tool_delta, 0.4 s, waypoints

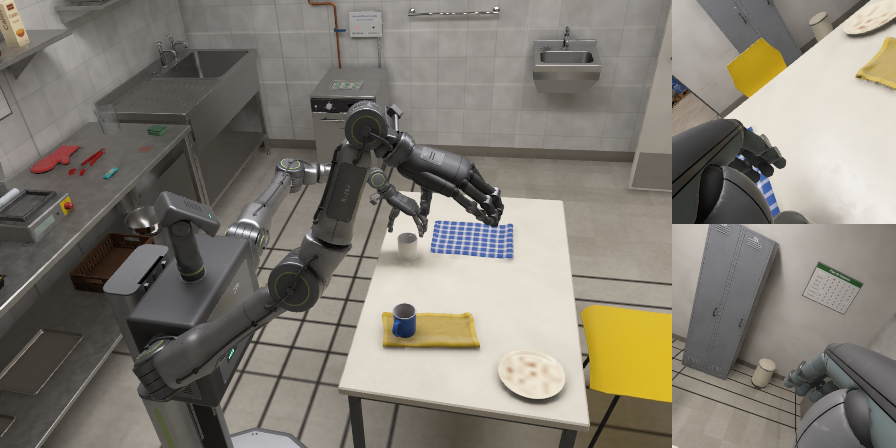R 178 600 885, 25 96 11, 90 -19 -40, 114, tips 18 -13 147, 25 124 148, 5 125 149, -15 125 145, -33 123 122. L 158 1298 1789, 0 100 0, -95 0 31, 104, tips 17 5 148, 25 -116 149, 5 -117 149, -15 -117 145, -33 -116 126. Camera 1459, -5 57 82, 100 9 0

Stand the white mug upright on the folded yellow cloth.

R500500500 L460508522500500503499m500500500r500500500l500499500
